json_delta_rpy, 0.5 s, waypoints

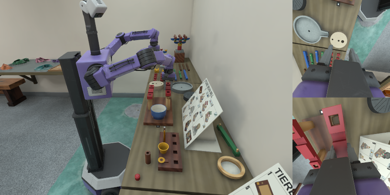R 544 -35 939, 0 -1 -100, 97 -26 0, 37. L 500 263 1082, 0 0 -100, -97 25 0, 54. Base. Camera 247 -1053 1434, 11 87 -47, 99 -15 -4

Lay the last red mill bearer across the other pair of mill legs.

{"right": {"position": {"x": -0.1, "y": -1.5, "z": -25.8}, "rotation": {"roll": 0.0, "pitch": 0.1, "yaw": -0.5}, "grip": 0.29}, "left": {"position": {"x": 0.4, "y": -0.4, "z": 0.3}, "rotation": {"roll": -0.7, "pitch": 0.0, "yaw": 0.0}}}
